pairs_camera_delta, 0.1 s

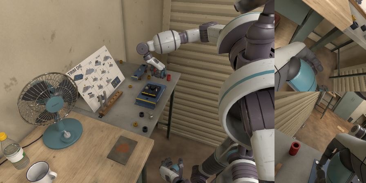R 156 -99 1358, 6 78 62, 85 28 -44, 6, tips 24 38 133, 27 74 135, 9 54 81. L 201 376 993, 48 -20 85, 82 -25 -52, 40, tips 21 -27 153, 30 -88 155, 6 -88 154. Base. Camera 1695, -4 -78 -62

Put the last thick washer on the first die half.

R: position x=-11 y=+25 z=-46 rotation rx=-0.7 ry=+6.0 rz=+4.7 grip=-6 thumb thumb_x=+1 thumb_y=+5 thumb_z=-2 index index_x=+1 index_y=-5 index_z=-2 middle middle_x=+0 middle_y=+0 middle_z=-1 | L: position x=+0 y=+0 z=+0 thumb thumb_x=-1 thumb_y=+0 thumb_z=+0 | base forward=+0 left=+0 turn_left=+0.0
